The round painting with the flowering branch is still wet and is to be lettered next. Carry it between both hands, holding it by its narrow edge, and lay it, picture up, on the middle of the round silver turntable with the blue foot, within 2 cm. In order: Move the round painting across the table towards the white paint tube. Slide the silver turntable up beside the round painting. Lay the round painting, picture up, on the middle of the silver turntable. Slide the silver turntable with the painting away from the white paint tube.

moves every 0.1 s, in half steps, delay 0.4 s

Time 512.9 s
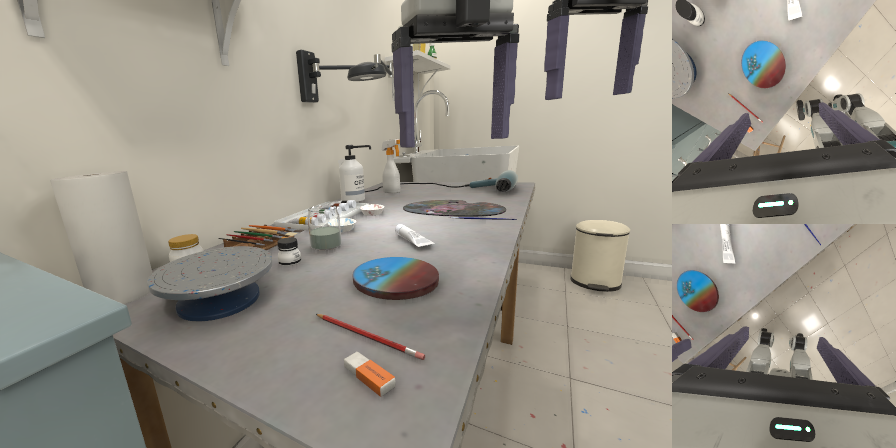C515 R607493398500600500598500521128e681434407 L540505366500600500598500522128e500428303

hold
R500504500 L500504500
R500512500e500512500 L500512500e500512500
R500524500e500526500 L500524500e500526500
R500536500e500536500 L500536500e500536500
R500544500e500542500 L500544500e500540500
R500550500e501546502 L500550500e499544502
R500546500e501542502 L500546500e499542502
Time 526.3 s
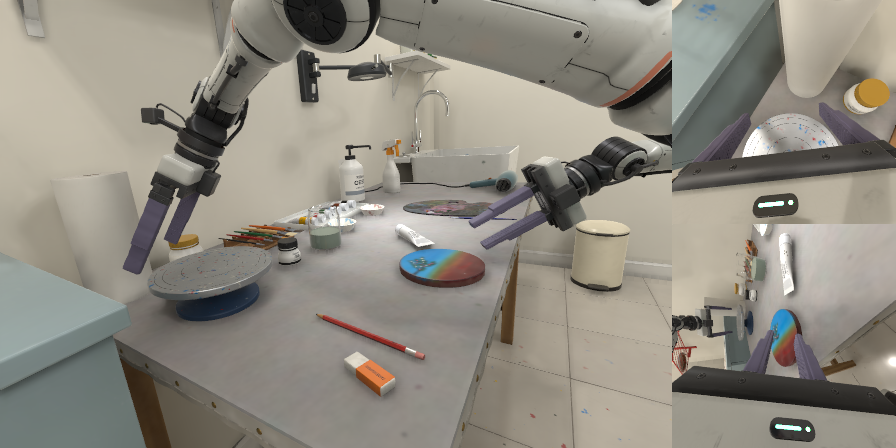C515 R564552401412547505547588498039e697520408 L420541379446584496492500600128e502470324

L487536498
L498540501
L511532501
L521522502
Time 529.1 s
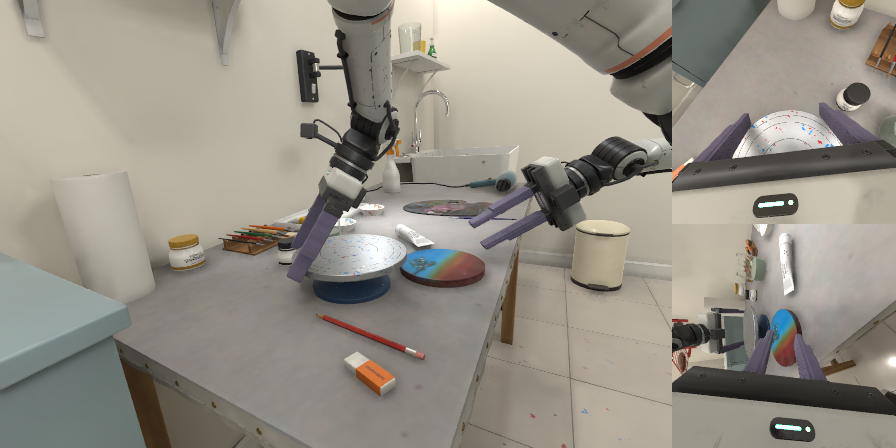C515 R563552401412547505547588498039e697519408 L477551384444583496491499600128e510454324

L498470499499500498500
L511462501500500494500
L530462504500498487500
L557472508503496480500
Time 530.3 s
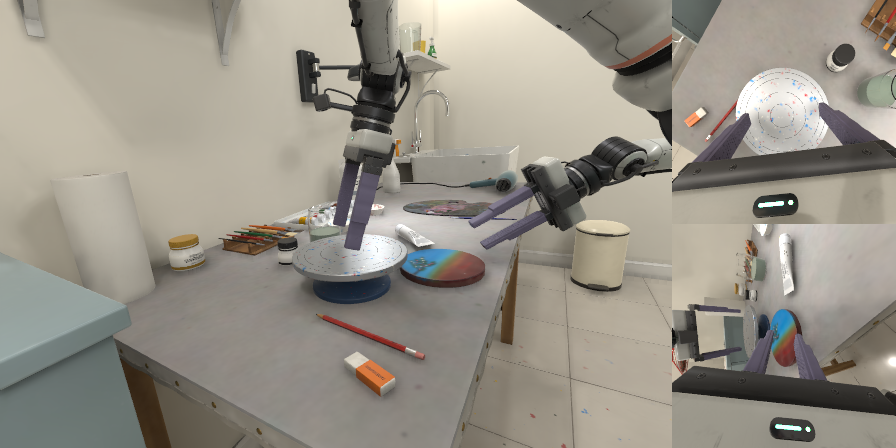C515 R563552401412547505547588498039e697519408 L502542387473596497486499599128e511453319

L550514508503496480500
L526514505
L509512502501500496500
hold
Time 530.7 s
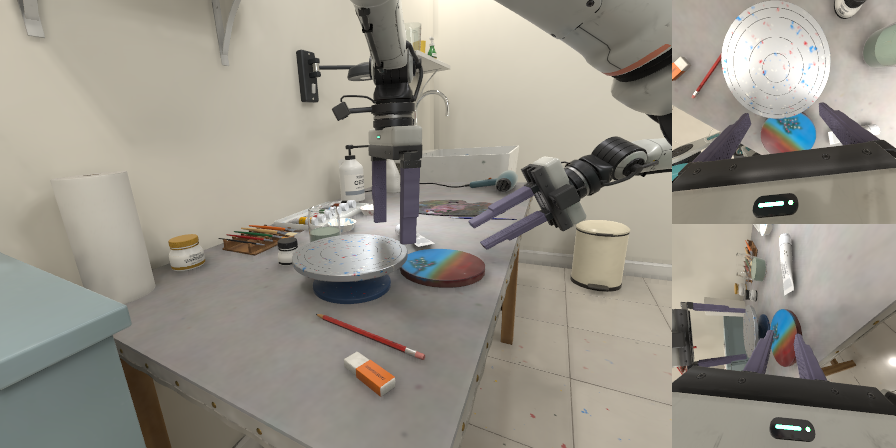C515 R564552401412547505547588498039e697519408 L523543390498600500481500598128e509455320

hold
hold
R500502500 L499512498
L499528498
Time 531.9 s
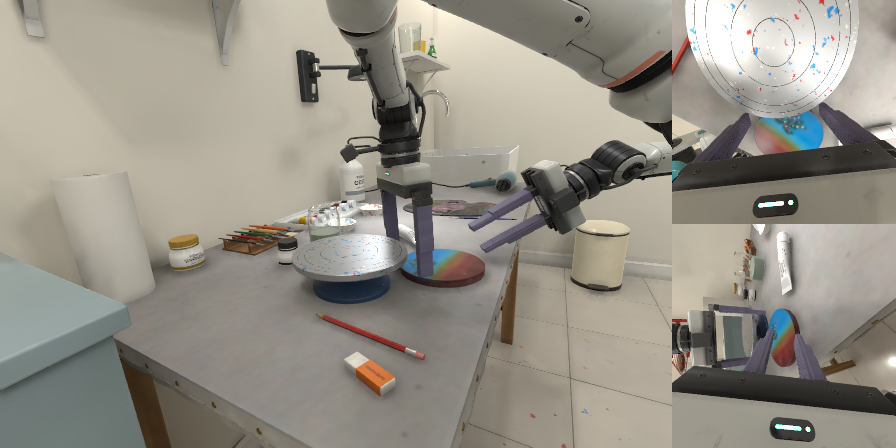C515 R563553401412547505547588498039e697521408 L528559390505600501480500598128e506460323

R500504500
hold
L500500500
hold
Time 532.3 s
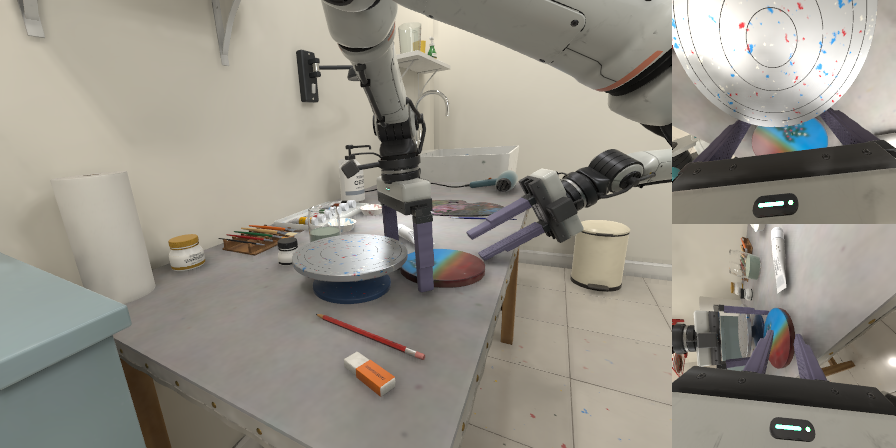C515 R562557401412547505547588498039e696523407 L528564390505600501480500598128e506462326

R498498499 L502500501
R491498498 L514500504
R484500496 L523500506
R485500498 L520500505
R489500499 L513500502
R488500495499500502500 L515500502
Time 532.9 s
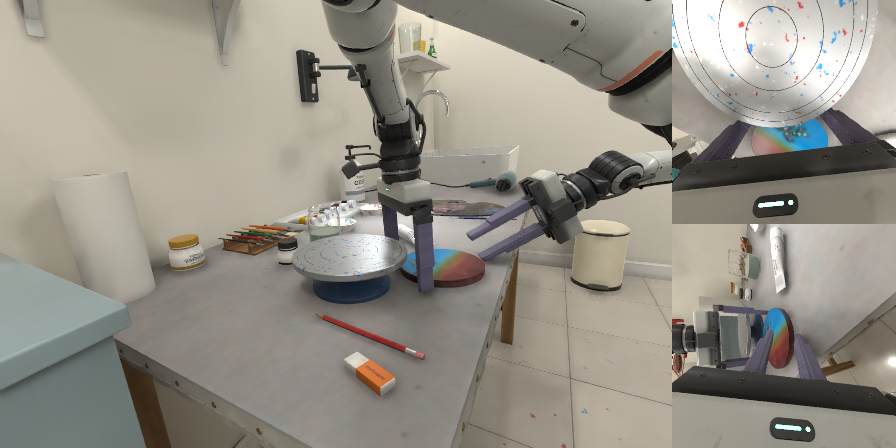C515 R562557401412547505547588498039e696524407 L528564390505600501480500598128e506462326

R487498491 L516498504501500498500
R487494491 L516494504
R487488491 L514490504
R487478491 L514482504
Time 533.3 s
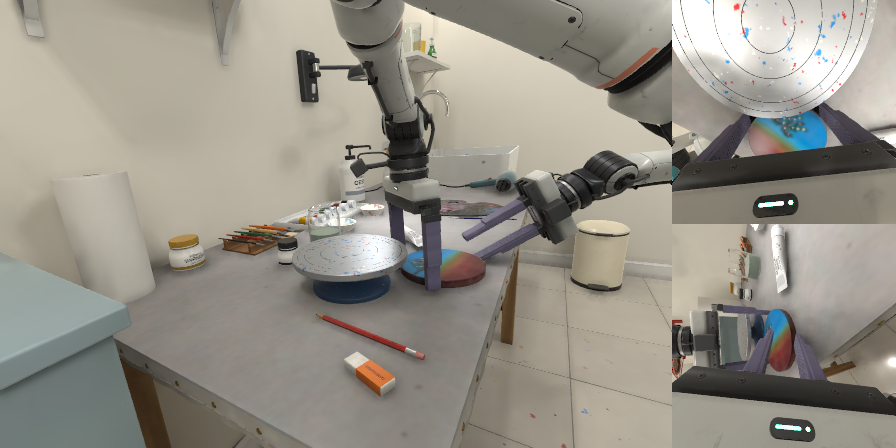C515 R560558401412548505548588498040e694524407 L531564391504600501479500598128e508460328

R486470489 L514476504
R486472489 L516478504
R485476492 L516482504
L514488504
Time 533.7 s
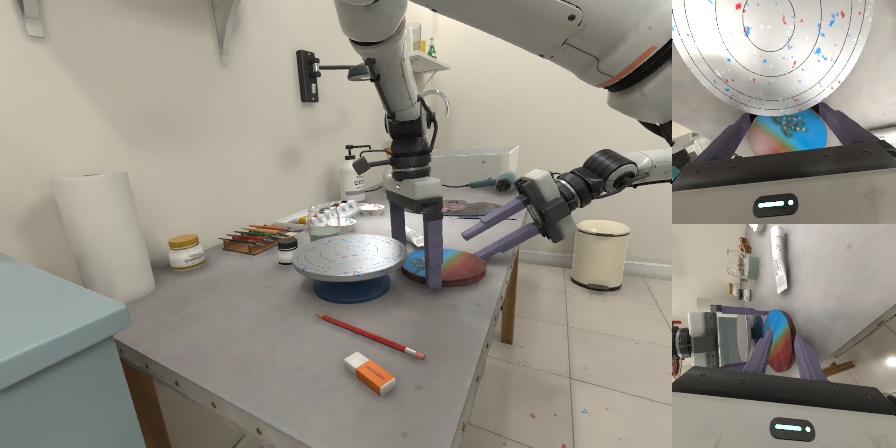C515 R560557401413549506549587497040e693523407 L531563391503600500479500598128e508460328

R485490490
hold
hold
R491492492 L520496505
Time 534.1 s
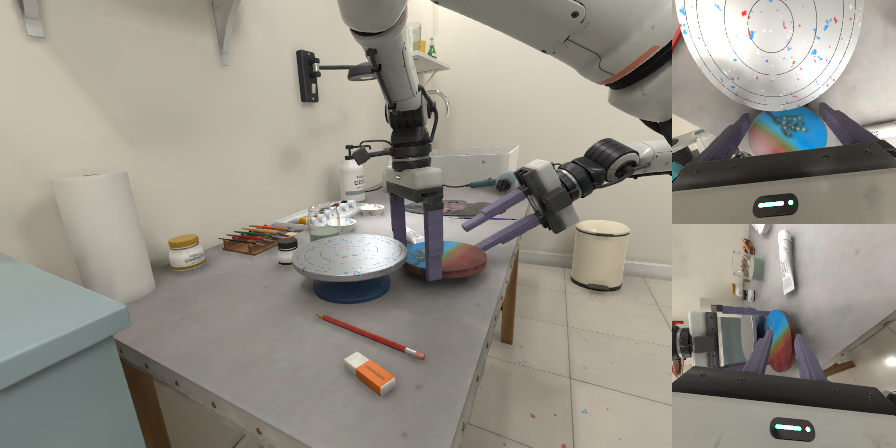C515 R560553401413549506549587498040e693520408 L531559391502600500479500598128e508458327

R498488492 L527492507
R503480495 L531484508
R505470494 L534474509
R500456494 L531458508
R495444491 L524446505
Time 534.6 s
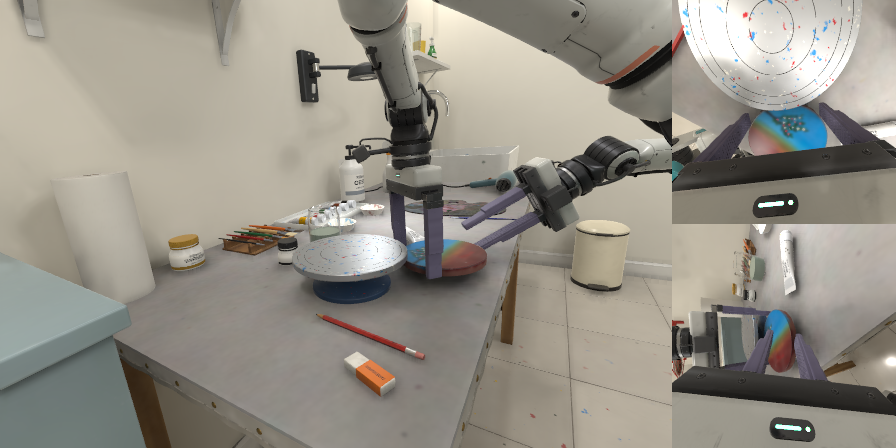C515 R560552401413549506549587498040e694520408 L531559391502600500479500598128e509458327

R483442490 L512444505
R468446489 L498448501
R447460484 L476462497
R429474479 L458478491
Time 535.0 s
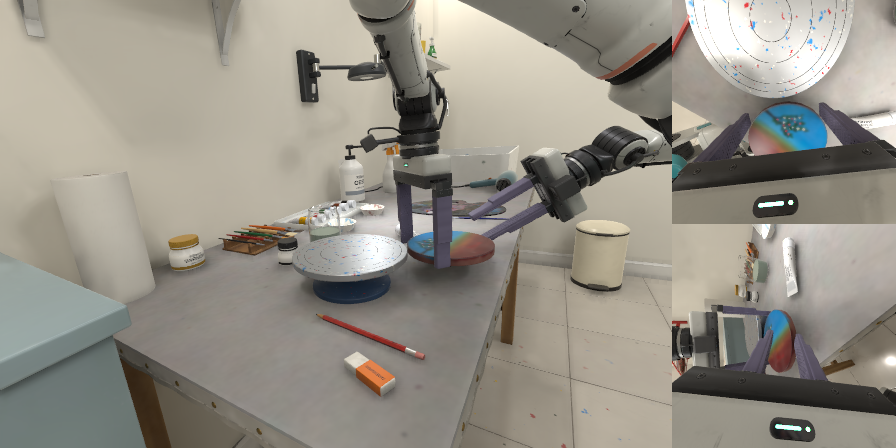C515 R564547402413549506549587498040e697516409 L535553392502600500479500598128e510455327

R416486475 L444490487
R407490473e414504492 L437494485
R405494474 L433498486
R405494474 L433500486
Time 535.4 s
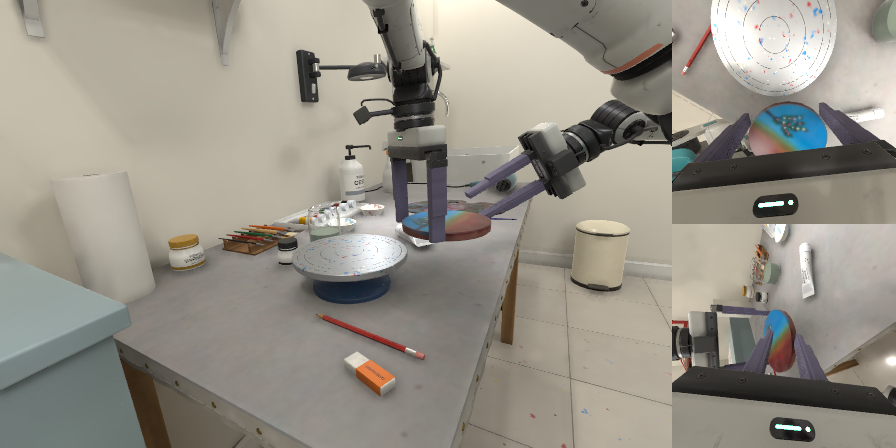C515 R560537401413549506549587498040e692510411 L531543391502600500479500598128e510454322

R404494472 L433498484
R406496471 L435498484
R414500475 L442504488
R423504479 L454510491
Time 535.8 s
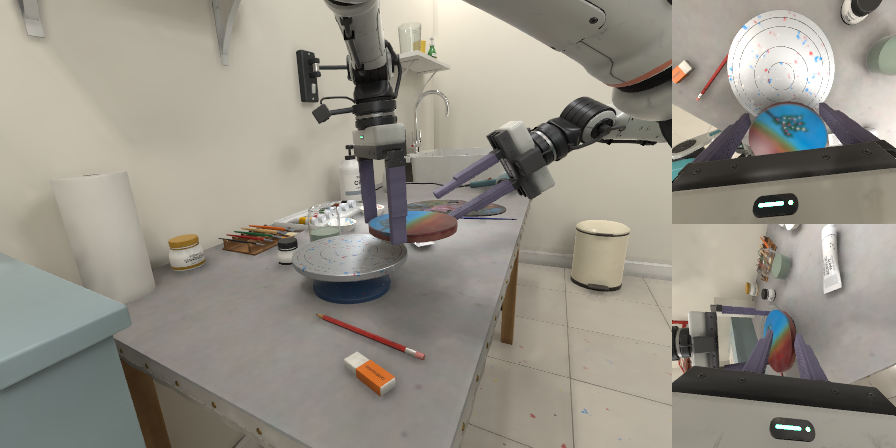C515 R543535398413549506549587498040e675509409 L515542388503600500479500598128e505460314

R440512480 L469516492
R455516482 L484520496
R469516486 L498520499
R478514488 L507518502
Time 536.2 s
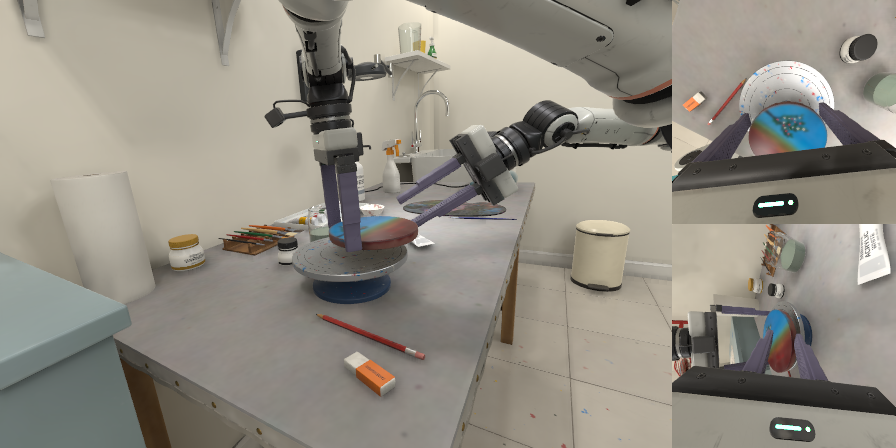C515 R526536394413549506549587498040e658509404 L497542384503600500479500598128e502466309

R485508490 L511512503
R486502489 L514506504
hold
L516500504
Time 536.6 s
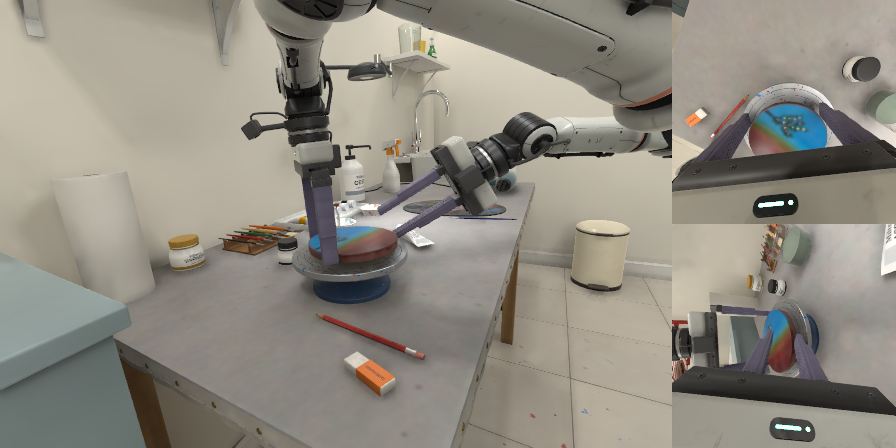C515 R519540392413549506549587498040e651511400 L490546382503600500479500598128e500469308

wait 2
R489496491 L513500502
R493494492 L509498502
R502492493 L502494499
R514488498 L496488499
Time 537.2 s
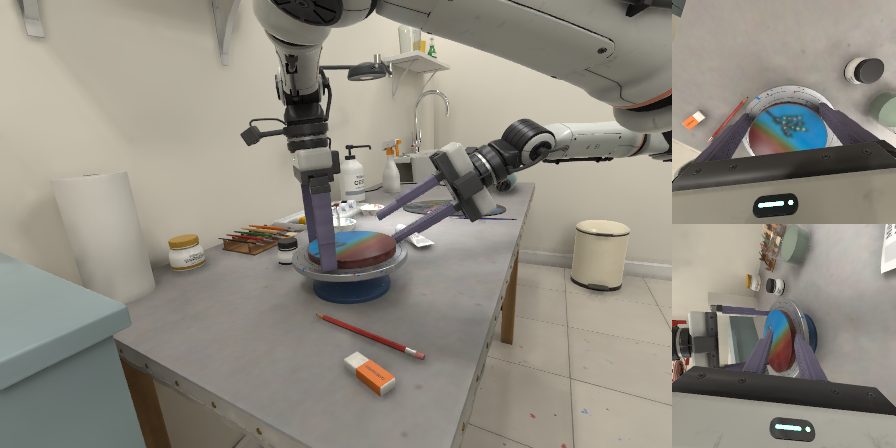C515 R518542392413549506549587498040e651512400 L489548382502600500479500598128e500470309

R531478508 L494474500
R548466513501500502509 L500462500501500498495
R562462513 L517460501500500500500
R573466516500500500531 L537466504499502504480
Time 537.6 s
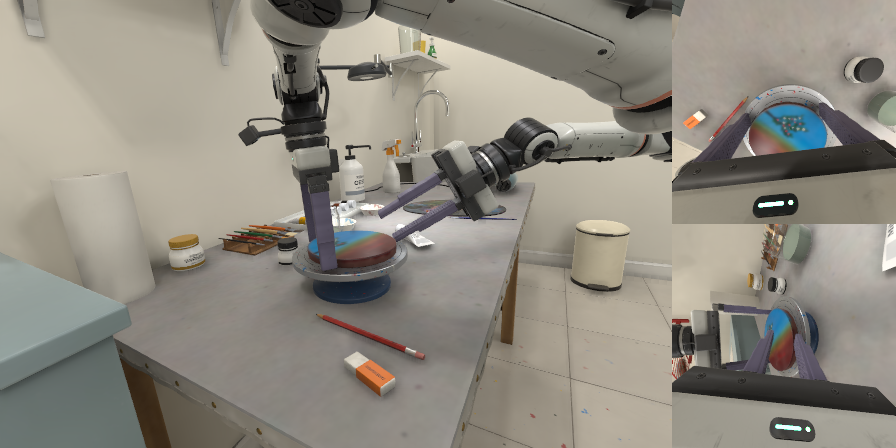C515 R519540391412547505547588498039e652512400 L489547382504600501479500598128e500470308

R580474518 L564480511498506507500
R584484517499498498526 L585492513498508507467
R584492517 L596502514498508509500
R584494517500500500528 L600506515498508509484
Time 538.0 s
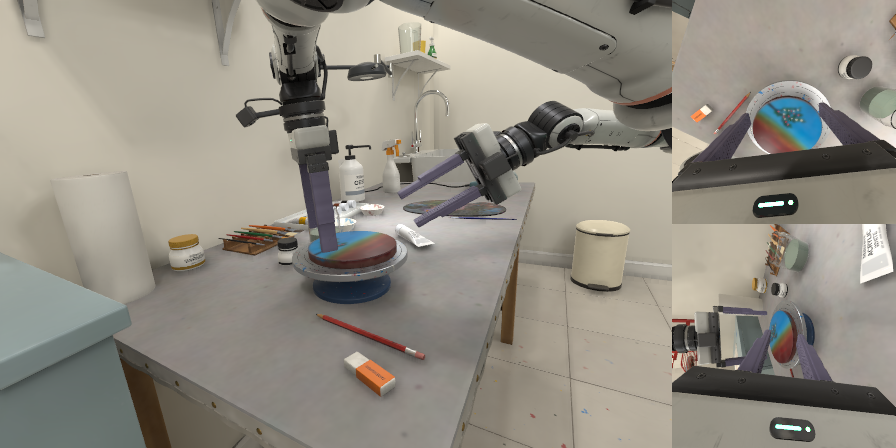C515 R531533394412546505546589498059e662510405 L491540382504600501480500598128e501468307

R584494517e588490508 L600506515498510509500
R580496518498500499512 L596510514500510508495
R571498515 L581520512499506504500
R558498512500498500500 L561530509501504502500
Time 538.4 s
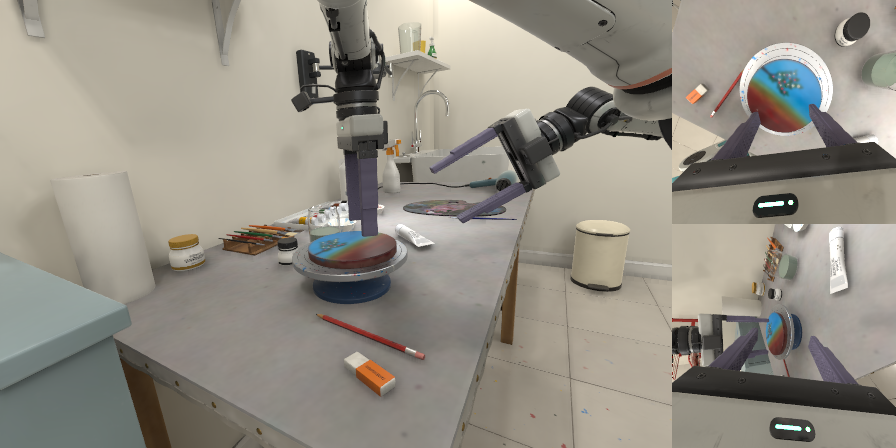C515 R549530398412547505547588498106e679508410 L510538385497600500485500599082e505461310

R538500508 L537528506
R520500505 L520520503
L508512500499500498500
R502500501
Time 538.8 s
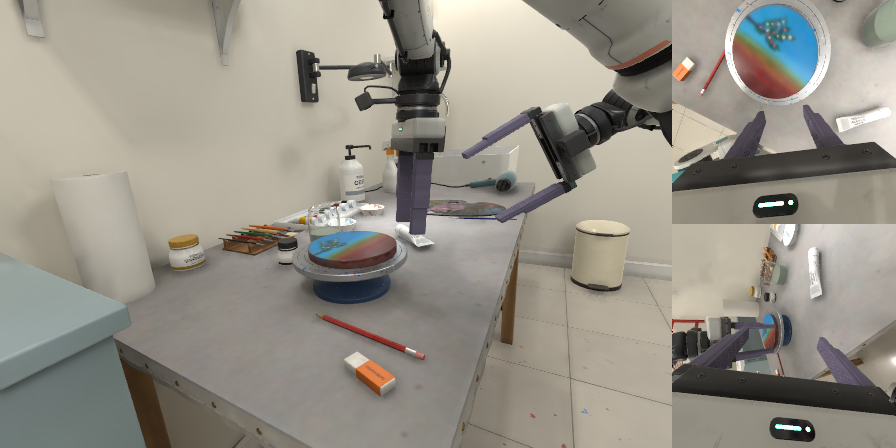C515 R566529401412547505546588497128e698507411 L529542388491600499491500600070e511452320

hold
L499500502
hold
hold
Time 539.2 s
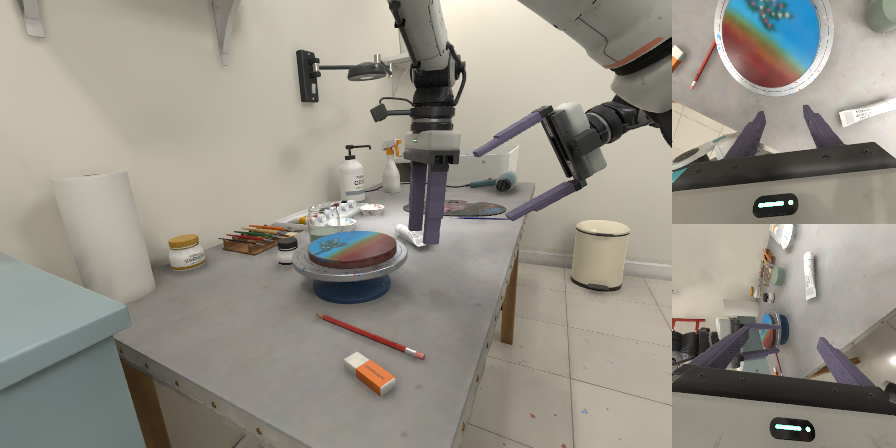C515 R570529402412546504546589498128e704507410 L534546388491600499492500600070e513451324

L498506499
L496516499
L491530498
L487538500
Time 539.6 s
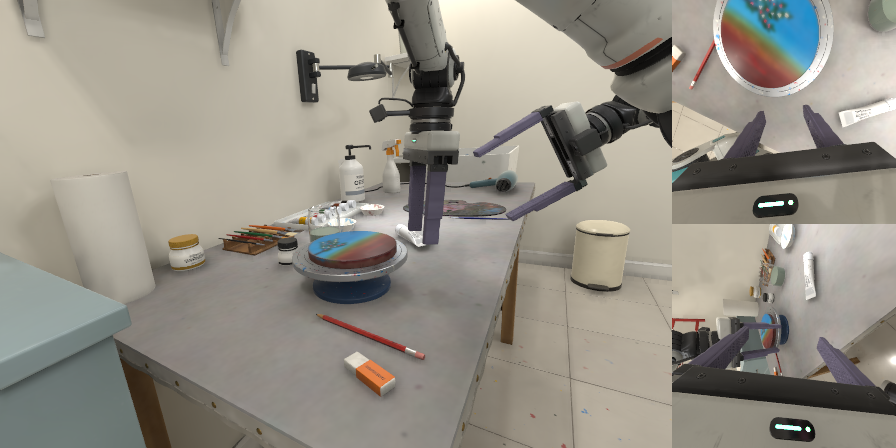C515 R570529402412547504547588498128e704507410 L534546388491600499492500600070e513451324

L481532499
L475520499
L466510497
L459504495
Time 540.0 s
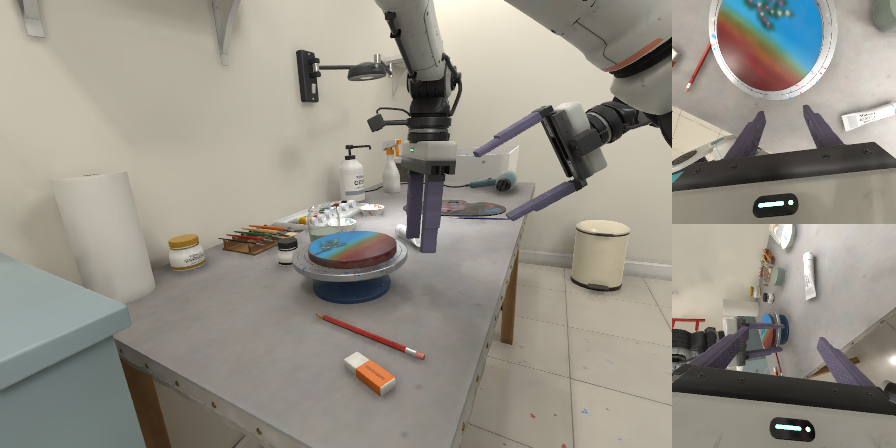C515 R570529402412547504547588498128e704507410 L532550388491600499492500600070e512452325

L449500496
L432500495
L427500494
L429500494
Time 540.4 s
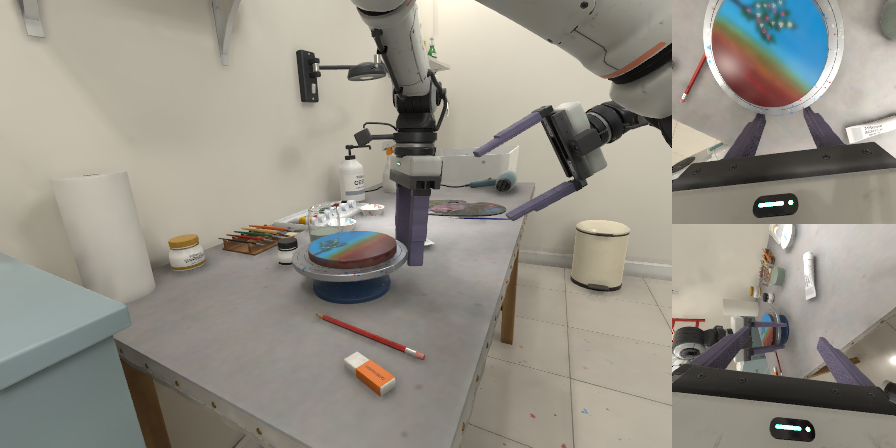C515 R571529402412547504546589498128e704507410 L527554387492600499492500600071e510455324

L429500494
L430500495
L427500494
L427500494
